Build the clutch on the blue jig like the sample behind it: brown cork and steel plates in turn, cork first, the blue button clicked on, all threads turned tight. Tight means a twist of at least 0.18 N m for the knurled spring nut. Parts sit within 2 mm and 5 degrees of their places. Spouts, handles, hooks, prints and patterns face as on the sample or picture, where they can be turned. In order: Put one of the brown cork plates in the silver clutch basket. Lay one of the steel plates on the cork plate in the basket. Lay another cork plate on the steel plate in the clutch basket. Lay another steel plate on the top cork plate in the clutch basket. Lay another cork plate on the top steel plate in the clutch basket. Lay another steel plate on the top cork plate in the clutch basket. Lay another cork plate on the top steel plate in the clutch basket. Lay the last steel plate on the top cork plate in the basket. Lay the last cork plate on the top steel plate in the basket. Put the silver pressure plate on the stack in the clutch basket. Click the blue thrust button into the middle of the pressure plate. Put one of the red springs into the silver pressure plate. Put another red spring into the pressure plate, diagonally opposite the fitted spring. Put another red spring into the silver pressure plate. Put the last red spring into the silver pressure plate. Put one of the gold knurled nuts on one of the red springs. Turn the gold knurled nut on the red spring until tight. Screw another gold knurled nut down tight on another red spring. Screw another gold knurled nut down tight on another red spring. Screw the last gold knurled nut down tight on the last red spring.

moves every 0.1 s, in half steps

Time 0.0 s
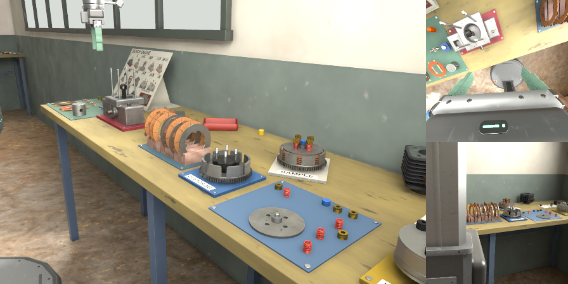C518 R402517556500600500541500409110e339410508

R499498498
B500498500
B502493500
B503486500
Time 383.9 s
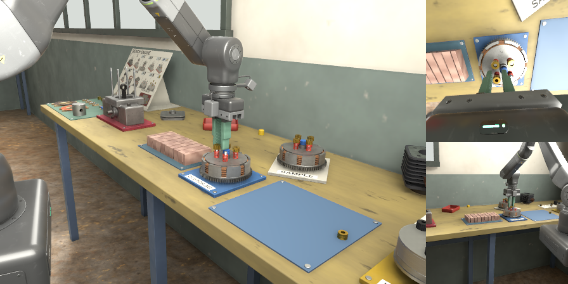C518 R510570454500600500562500422020e458444417

R468498494
R454498472
R467498465
R497496477
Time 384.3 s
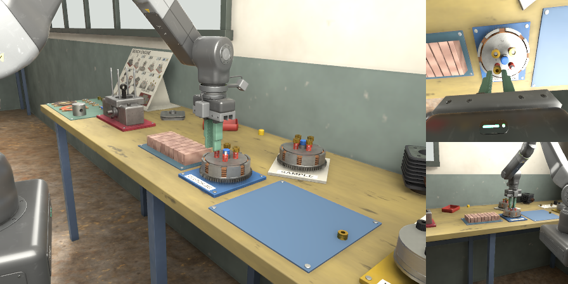C518 R504570450501600500563500422020e455441415

R529498503
R543500528
R531500531
R501500520
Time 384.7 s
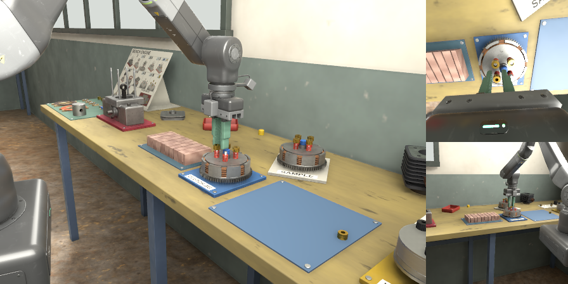C518 R509570454500600500563500422020e458444417

R469498491
R455496469
R465496466
R495496478
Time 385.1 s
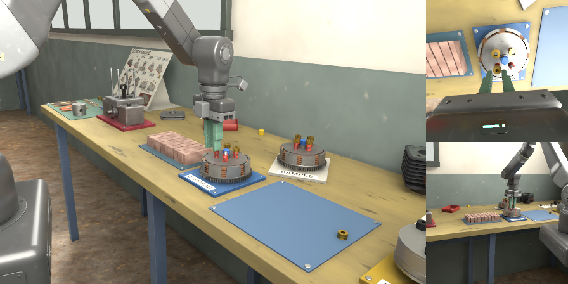C518 R504570450501600500563500422020e454441415

R529500503
R545500527
R531500531
R500500518
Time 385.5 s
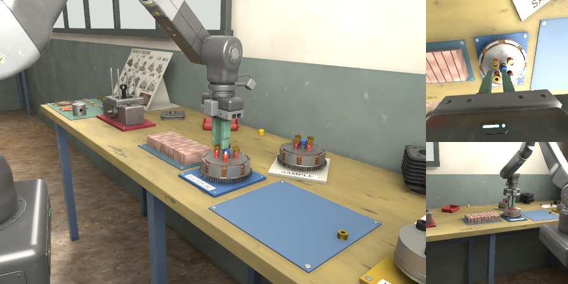C518 R509570454500600500563500422020e458444417

R469498491
R455496469
R468496467
R496498479
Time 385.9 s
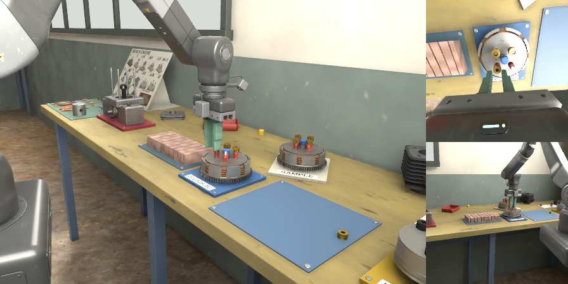C518 R504570451500600500563500422021e455441415

R529500503
R542500526
R531500531
R503498519
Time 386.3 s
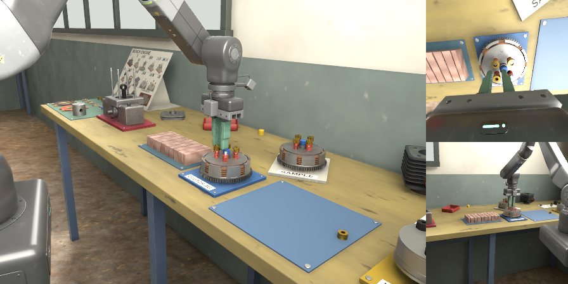C518 R509570454500600500563500422020e458444417

R469498491
R453496470
R465496466
R496498479
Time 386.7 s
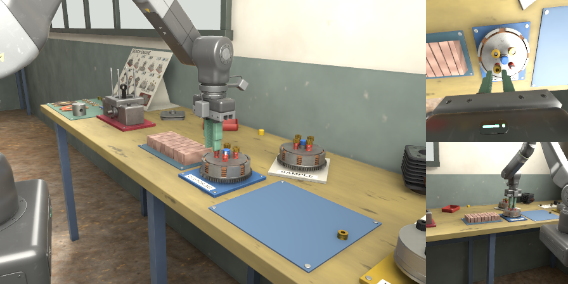C518 R504570450501600500563500422020e454441415

R529500503
R544500525
R531500529
R501500520
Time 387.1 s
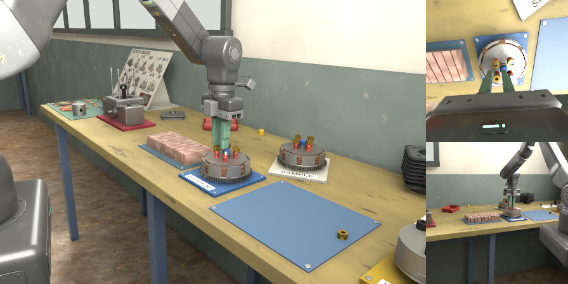C518 R509570454500600500563500422020e458444417

R470498493
R455496469
R465496466
R495496478
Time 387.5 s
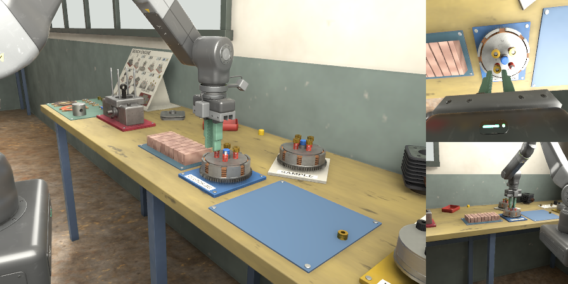C518 R504570450501600500563500422020e455441415

R529498503
R545500527
R533500530
R503500519
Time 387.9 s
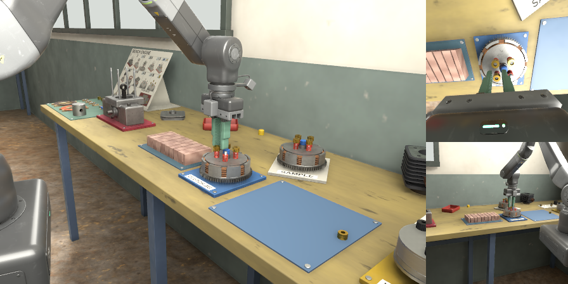C518 R509570454500600500563501422020e458444417

R468498494
R454496472
R460496469
R486498482
